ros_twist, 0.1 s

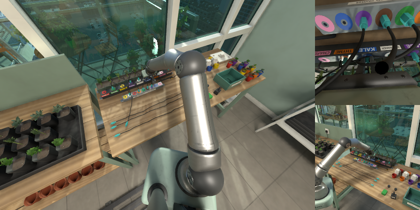R 664 388 71, 44 36 -82, -63 77 0, 13. Base. Head 11 56. Camera 2 164 667, 55 11 -83, 20 -98 0

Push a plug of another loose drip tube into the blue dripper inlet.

twist: {linear: {x: 0.000, y: 0.000, z: 0.000}, angular: {x: 0.00, y: 0.00, z: 0.00}}
gripper: {position: 0.023}
cmd_vel: {linear: {x: 0.000, y: 0.000}, angular: {z: 0.00}}
head: {pan: 0.00, tilt: 0.00}
